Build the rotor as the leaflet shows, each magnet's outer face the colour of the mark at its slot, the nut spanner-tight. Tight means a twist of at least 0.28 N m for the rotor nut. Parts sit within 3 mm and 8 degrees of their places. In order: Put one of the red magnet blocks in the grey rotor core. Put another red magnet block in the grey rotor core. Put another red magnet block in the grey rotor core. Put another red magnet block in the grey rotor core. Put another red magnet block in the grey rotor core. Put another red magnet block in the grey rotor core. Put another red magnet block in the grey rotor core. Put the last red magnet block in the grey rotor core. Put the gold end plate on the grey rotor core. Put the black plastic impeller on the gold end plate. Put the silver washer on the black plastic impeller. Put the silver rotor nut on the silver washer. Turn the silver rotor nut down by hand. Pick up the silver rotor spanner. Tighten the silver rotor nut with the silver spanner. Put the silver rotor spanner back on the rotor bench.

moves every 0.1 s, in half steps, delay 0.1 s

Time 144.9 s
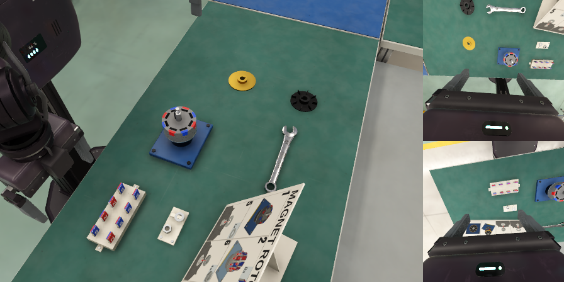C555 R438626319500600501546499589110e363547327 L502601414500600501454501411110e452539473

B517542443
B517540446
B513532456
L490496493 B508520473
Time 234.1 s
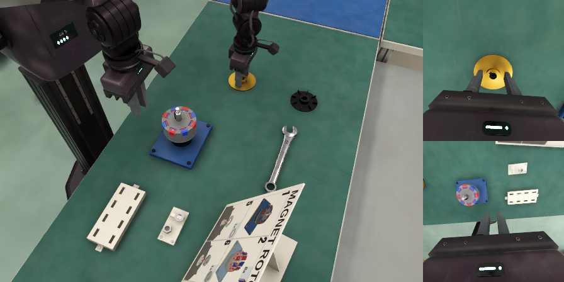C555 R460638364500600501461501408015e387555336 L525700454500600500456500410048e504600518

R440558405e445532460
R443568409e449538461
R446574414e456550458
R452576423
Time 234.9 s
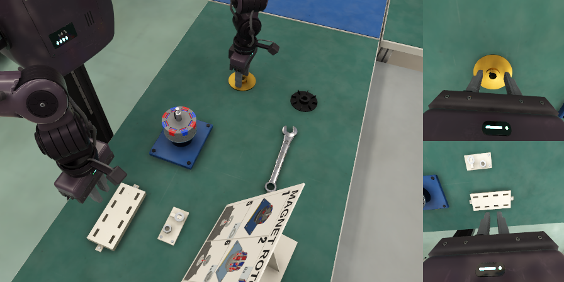C555 R441665333500600501461501408015e371571322 L525699454500600500456500410048e504600518

hold
R500500500
hold
hold
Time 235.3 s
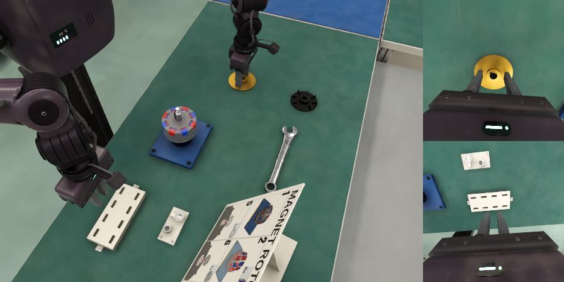C555 R441666332500600500461500408015e371571322 L525699454500600500456500410048e504600518

L497498500501500498478
hold
hold
hold
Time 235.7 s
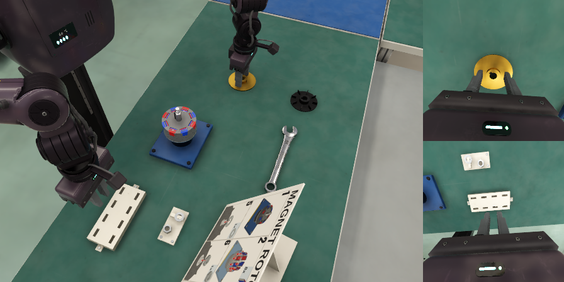C555 R441666332500600500461500408015e371571322 L525699454500600501456501410044e504600518

hold
R497500500
hold
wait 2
L497482500
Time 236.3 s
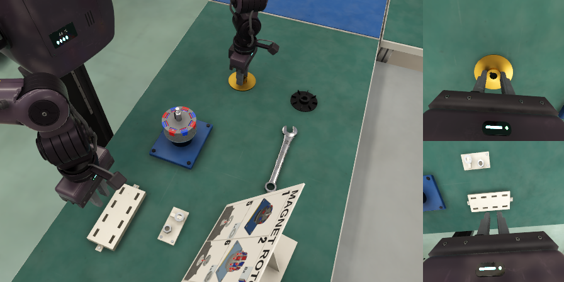C555 R441666332500600500461500408015e371571322 L525699454500600501456501410029e504600518

L495462496497506500500
L487436483497528500500
L476414472500552500500
L467416461501572498500
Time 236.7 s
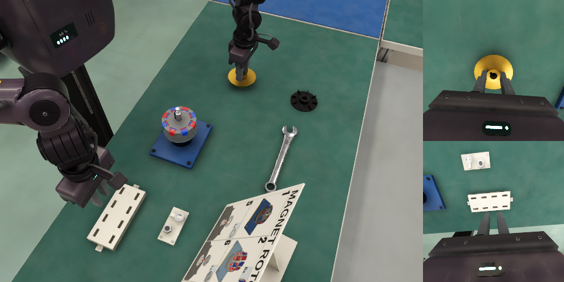C555 R441666333500600500461500408015e371571322 L523690452500600499443499418029e503598519

L461430452501584498500
L460444449500590500500e516458457
L461452452502590501500e514446453
L460456453500590500500e511452454
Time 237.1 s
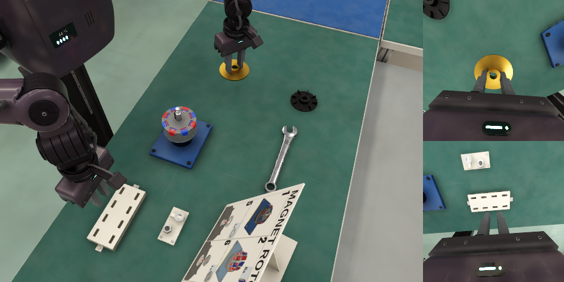C555 R441666332500600500461500408015e371571322 L515675441500600500405500469029e506589511

L460462453500590500500e510458453
L460466453500588500500e506450447
L461468452500588500500e503450445
L461470452500590500500e502460447
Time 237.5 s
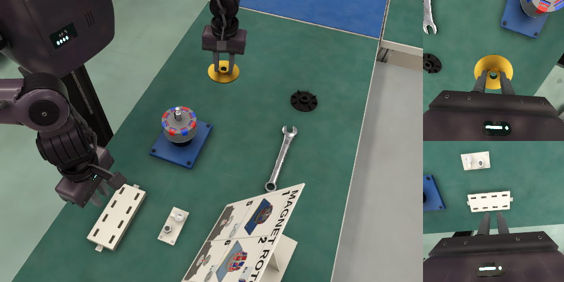C555 R441666332500600500461500408015e371571322 L507668431500600500407500536029e507578501

L460474453500590500500e500468448
L461476452499588502500e499468447
L462478453499588502500e497470446
L461478455498590499500e494472446
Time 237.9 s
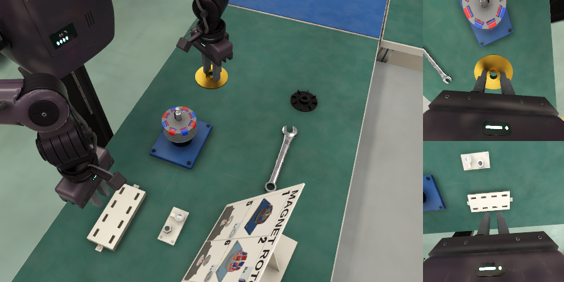C555 R441666332500600500461500408015e371571322 L499663420499600501450499587029e507571489

L460482453498590499500e491474444
L460484453500588500500e489474443
L461484455500588500500e487476443
L462488453499590502500e486478445
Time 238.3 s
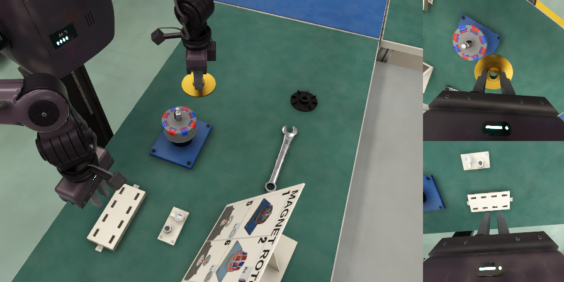C555 R441666332500600500461500408015e371571322 L490659409500600501517499599029e504565477

L461492455499590502500e487484443
L461494455498588499500e488492445
L464500457498584499500e486492445
L470506466500568500500e484492454
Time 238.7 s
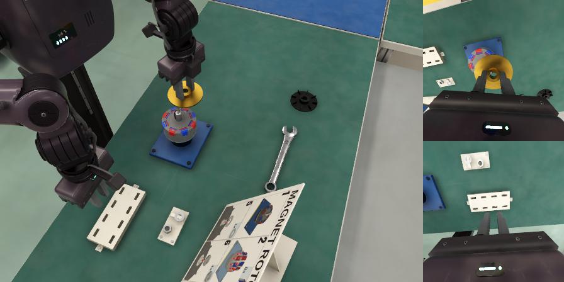C555 R441666332500600500461500408015e371571322 L482658399500600500576499566029e501562465

L479512478500548500500
L488514489499526502500
L497510498499510502500
L500504503
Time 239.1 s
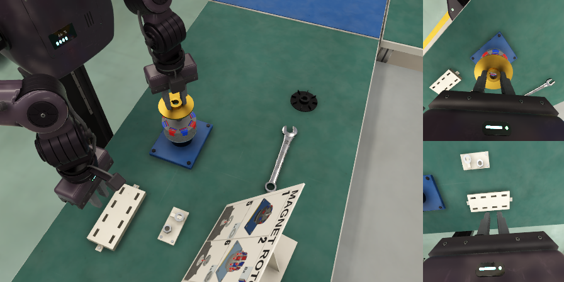C555 R440666332500600500461500408015e371571322 L478661394500600501592500539029e500563460

hold
L498498503
hold
hold
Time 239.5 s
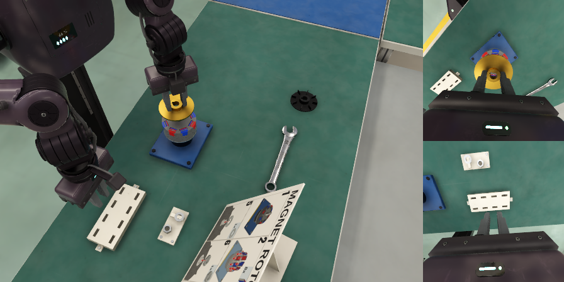C555 R441666332500600500461500408015e371571322 L478662394500600500592500539029e500563460

hold
L501498506
hold
hold
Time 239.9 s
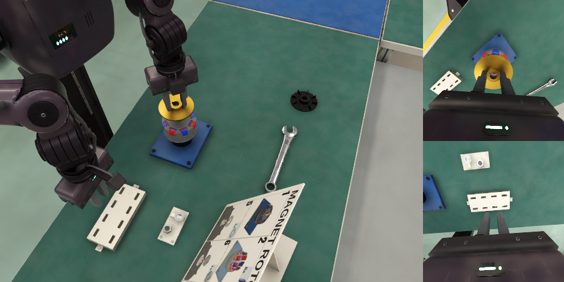C555 R441666332500600500461500408015e371571322 L478662394500600500592500539029e500563460

L500498503
hold
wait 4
L499506504
L500516503
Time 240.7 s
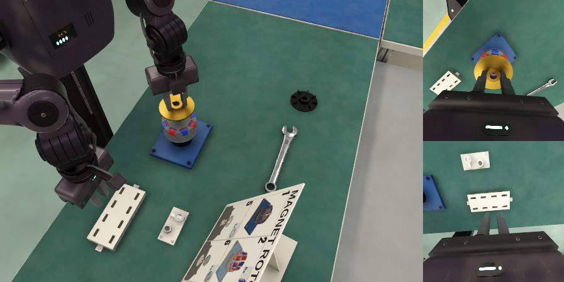C555 R440666332500600500461500408015e371571322 L478662394500600500592500539029e500563460

L500522503
L500520503
L499516502
L499512502
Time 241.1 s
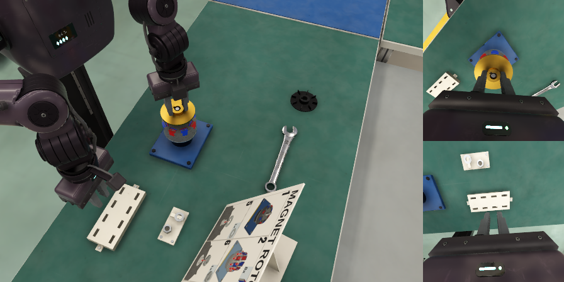C555 R441666332500600500461500408015e371571322 L479667394500600501592500539029e501566458

hold
L499500504
hold
hold
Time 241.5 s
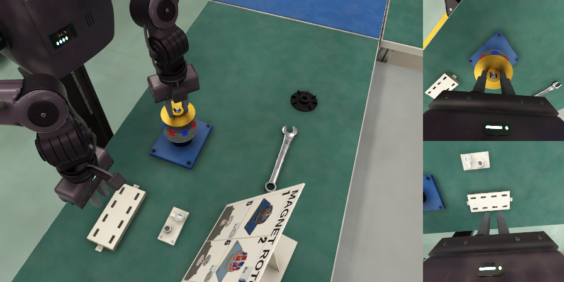C555 R440666332500600500461500408015e371571322 L479668394500600500592500539029e501566458

L499506502
L499514502
L500520503
L500522503
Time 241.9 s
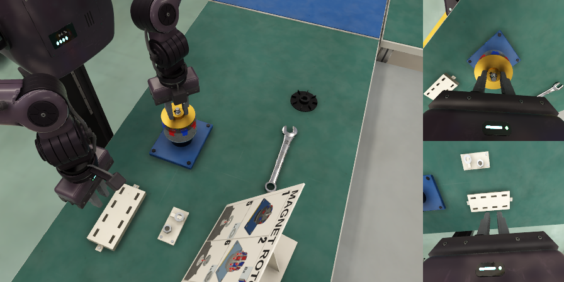C555 R440666332500600500461500408015e371571322 L479672394500600501592500539029e502568457

L498516503
L498510503
hold
hold
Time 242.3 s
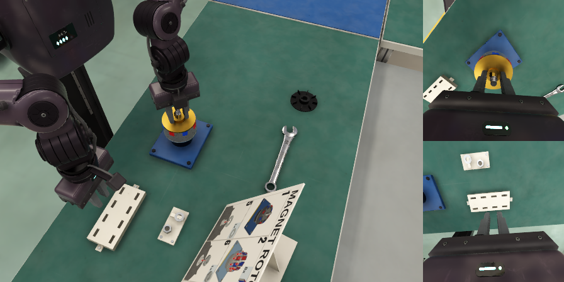C555 R440666332500600500461500408015e371571322 L478674394500600500592500539029e503569456

hold
L500502503498500499515
hold
hold
hold
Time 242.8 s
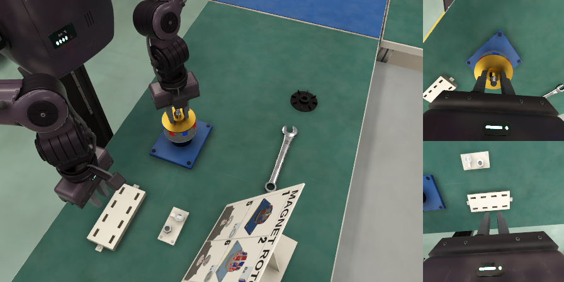C555 R440666332500600500461500408015e371571322 L478674394500600500592500539029e503569456

hold
hold
hold
hold
L499482502500500500540
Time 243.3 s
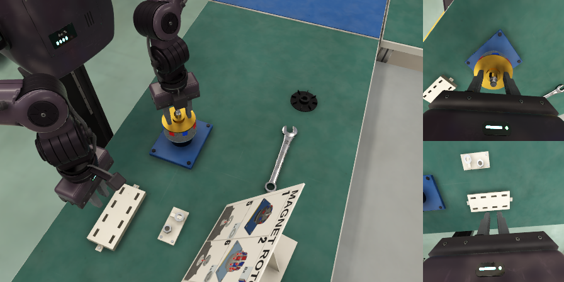C555 R440666332500600500461500408015e371571322 L479675394500600500592500539044e503570456

L499464502500500500540
L499448504500500500540e487470515
L505438506500498500540
L529430514500492500540
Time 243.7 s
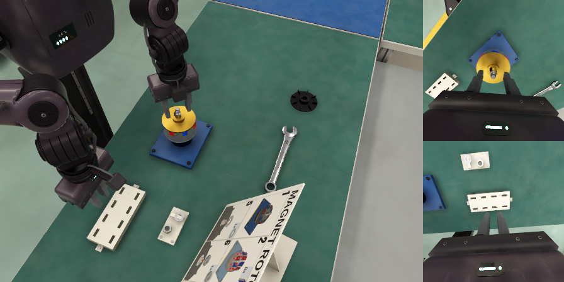C555 R440666332500600500461500408015e371571322 L479664394500600500592500539060e501564460

L560432526500486500538
L589452537500480500500
L610478545500476500500
L618498548502474501500e510510547
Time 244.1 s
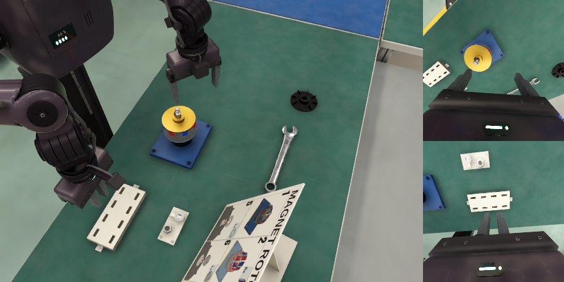C555 R440666332500600500461500408015e371571322 L497654401500600500585500552098e502562474

L618508548500472500500
L616516547501474498500
L614524548501474498500
L615530546501474498500
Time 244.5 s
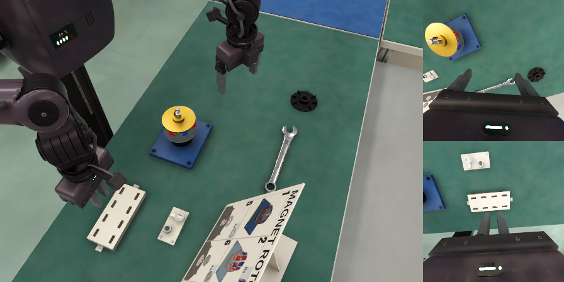C555 R441666332500600500461500408015e371571322 L524657411499600500573500568098e505566481

L615534546501474498500e522538504
L612542547500474497500e524544498
L607548543498476499500e524550488
L604554541498476499500e524554478
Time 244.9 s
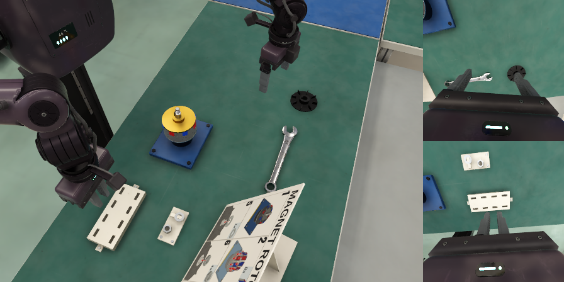C555 R441666332500600500461500408015e371571322 L549667421499600500558501581098e509575482

L601562538501476498500e524564470
L590574536501480498500e524574460
L577584531500482497500e521580458
L549576518500488497500e513568465
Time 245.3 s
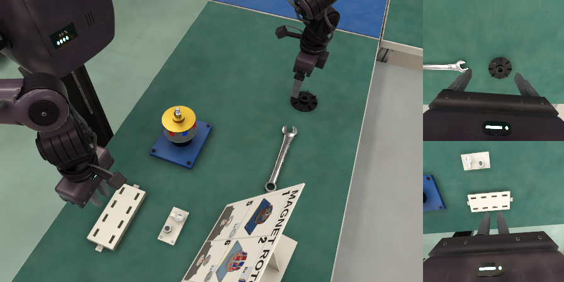C555 R441666332500600500461500408015e371571322 L569683429499600500544500590098e514590475

L520560507e507552473
L503538500e505540484
L497518498
L496506499
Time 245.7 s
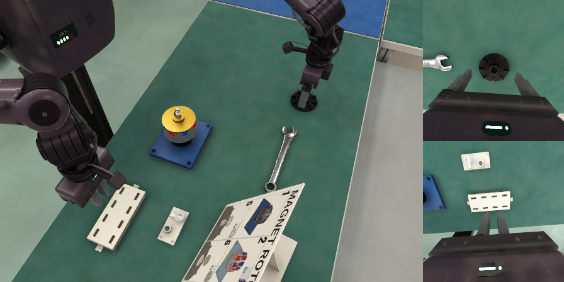C555 R441666332500600500461500408015e371571322 L572692430500600500543500590098e515598473

hold
hold
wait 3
L496498499
hold
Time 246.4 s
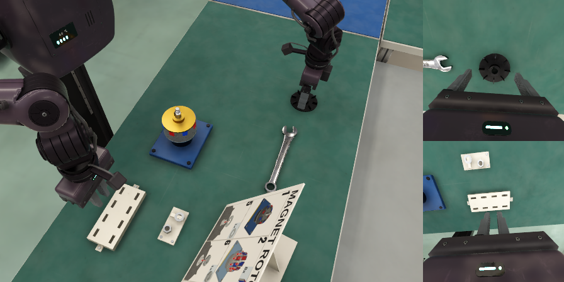C555 R441666332500600500461500408015e371571322 L572693430500600500543500590098e515598473

hold
hold
L496508505500498500500
L497520508500496500500
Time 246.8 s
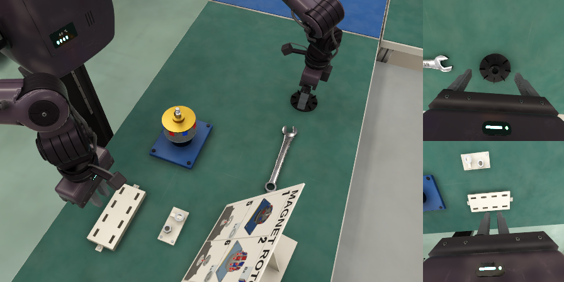C555 R441666332500600500461500408015e371571322 L572693430500600500542500591098e515599473

L498528506
L498528503
L496524502
L497514500
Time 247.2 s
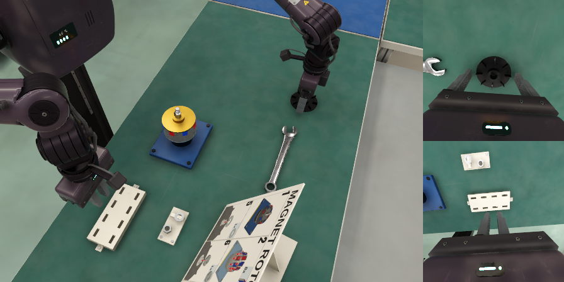C555 R441666332500600500461500408015e371571322 L572700431500600500541500591098e516602472

hold
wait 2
L496498502500500500477
hold
hold
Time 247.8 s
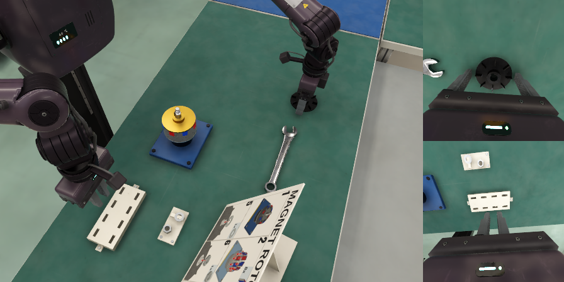C555 R441666332500600500461500408015e371571322 L572700431500600500541500591097e516603472

hold
hold
hold
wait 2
L497484500
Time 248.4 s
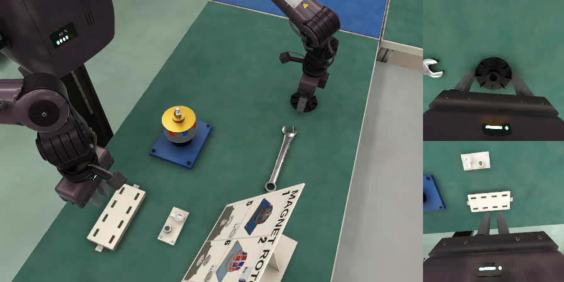C555 R441666332500600500461500408015e371571322 L572700431500600500541500591081e516603472

L493464500
L476438492498502499500
L456420486500504500500
L433416476500508500500
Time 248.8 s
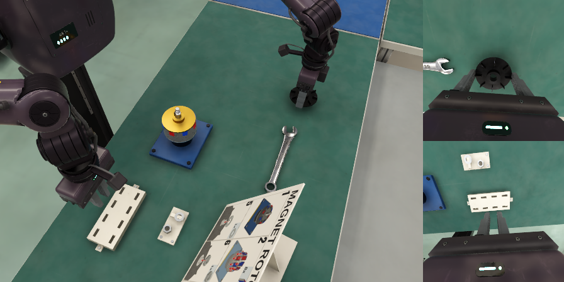C555 R441666332500600500461500408015e371571322 L568689429500600500543500590081e515595478

L413424469500510500500
L401434466502510501500
L395444461502510501500e489458505
L392454459500510503500e488454496
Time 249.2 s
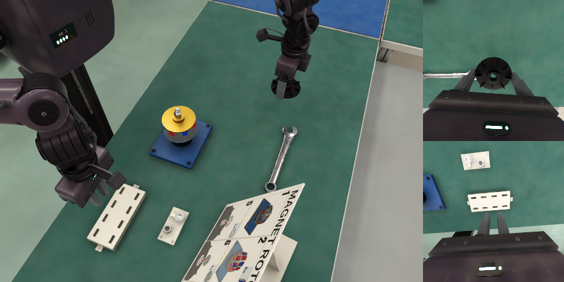C555 R441666333500600500461500408015e371571322 L547674421501600500549500587081e513586485

R497498500 L390458457500512503500e487454488
L389464459500512500500e489462482
L386468459500512500500e487462473
L386472457500512503500e486462465
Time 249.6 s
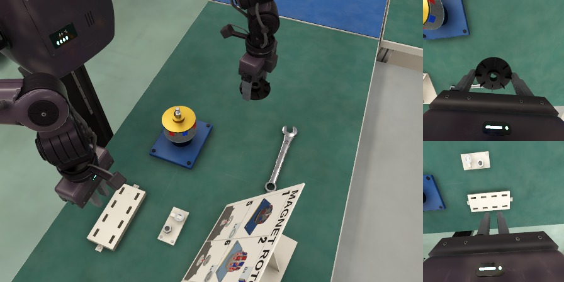C555 R441666332500600500461500408015e371571322 L523666412501600500557499582081e510577483

L386476457500512503500e489470457
L386480457499512502500e490478453
L386484457499512502500e479466443
L387488458500512500500e477468436
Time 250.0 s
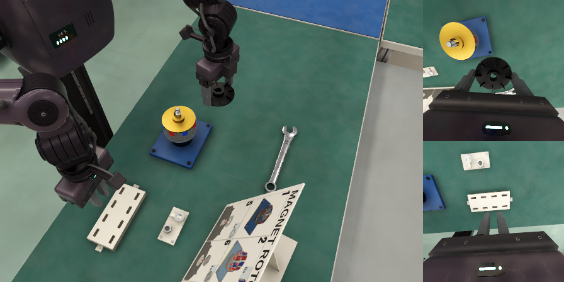C555 R441666332500600500461500408015e371571322 L499662402500600500564500577081e507570473

L392492461500512500500e480482436
L413500469499510502500e487494446
L441504479499508502500
L470508490
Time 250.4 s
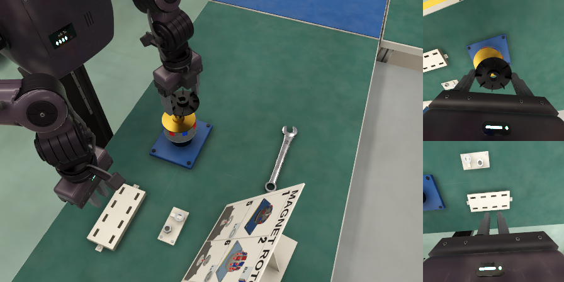C555 R440666332500600500461500408015e371571322 L479661395501600500570500572081e503567462

L488512499
hold
hold
L499498502
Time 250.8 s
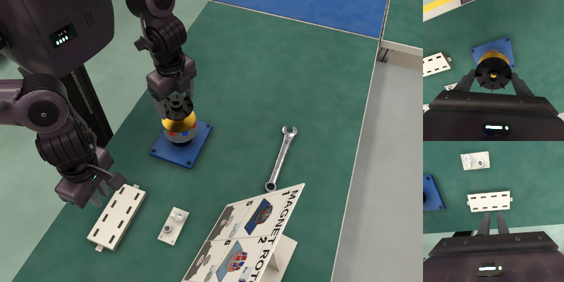C555 R441666332500600500461500408015e371571322 L478663394500600500570500571081e503568460

hold
hold
hold
L502500504
hold
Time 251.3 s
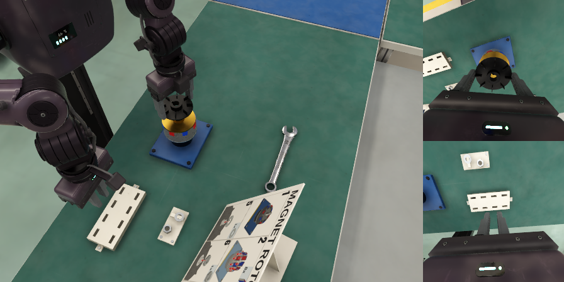C555 R440666332500600500461500408015e371571322 L478663394500600500570500571081e503568460

hold
hold
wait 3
L499508504
L499518504
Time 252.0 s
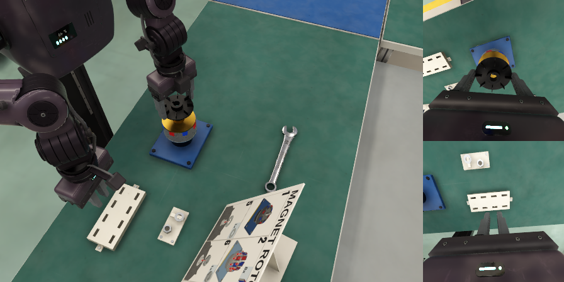C555 R440666332500600500461500408015e371571322 L478664394500600500570500571081e504568460

L500522503
L500522503
L499518504
L498514503
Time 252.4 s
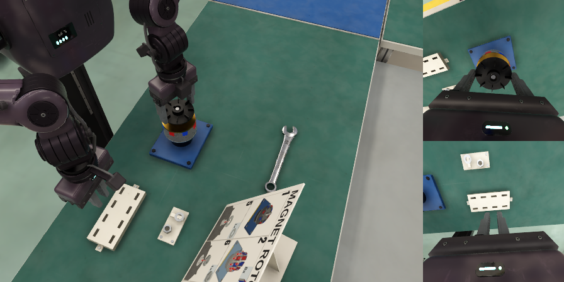C555 R440666332500600500461500408015e371571322 L478669395500600500570500571081e505571459

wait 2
L500498503
hold
L500500503
L499506502500498500500
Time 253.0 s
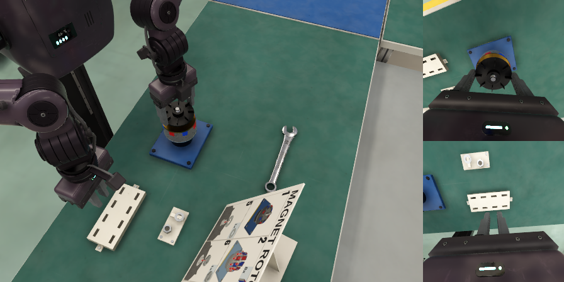C555 R440666332500600500461500408015e371571322 L478670395500600500570500571081e505571458

L499512502500496500500
L500512503500496500500
L499508504
L499504504500498500500
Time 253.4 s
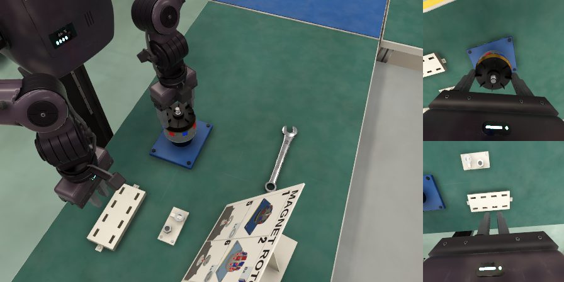C555 R440666332500600500461500408015e371571322 L478672395500600500568500573081e505573458

hold
hold
L500502503500500500513
hold
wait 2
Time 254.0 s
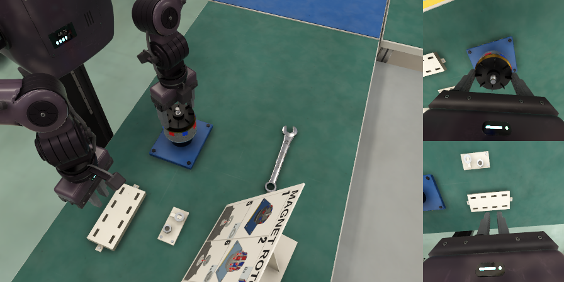C555 R440666332500600500461500408015e371571322 L478672395500600500568500573081e505573458

hold
L498500503
hold
hold
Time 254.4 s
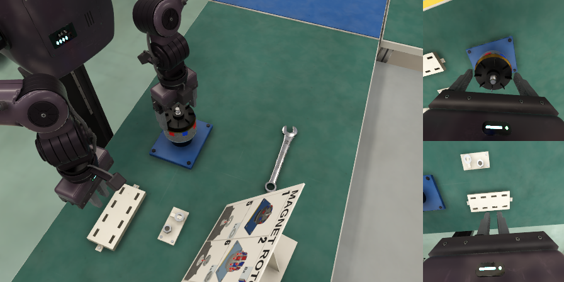C555 R441666332500600500461500408015e371571322 L478672395500600500568500573094e505573457

hold
hold
R515504503498500499516 L500482503
R535508506e541514495 L500464503
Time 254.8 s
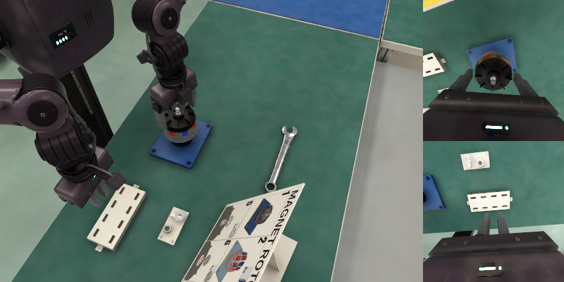C555 R441666332500600500461500408015e372571322 L478672395500600500568500573094e505572458

R563518509 L503446502500498500500
R588530512 L512432501500492500500e486468519
R605540512 L540432499500470500500e488468526
R608550511500500500500 L573442498500446500500e487470525
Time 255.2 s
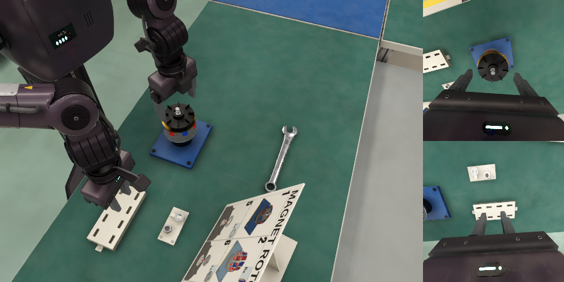C555 R456672333500600500461500408031e392574324 L481659394500600500564500577094e503566463

R602562512 L602470495500426500500e497488515
R588570512 L616500493500414500500e510516503
R557566507e564556517 L621524494500410500500e520534490
R526552502e533552502 L621538494500410500500e520542480
